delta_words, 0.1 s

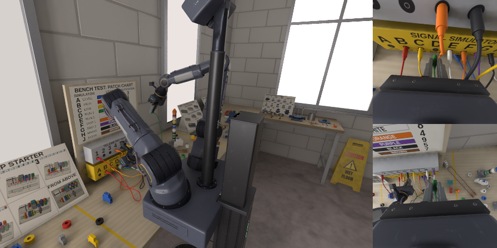R -206 295 1109, -43 87 25, 51 0 86, 11. L -365 604 959, -59 72 36, 51 0 86, 11. Base. Camera 679, 1 32 95, 100 -4 0

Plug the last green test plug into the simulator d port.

R right 0 close 11 L left 4 away 2 close 11 B500500500
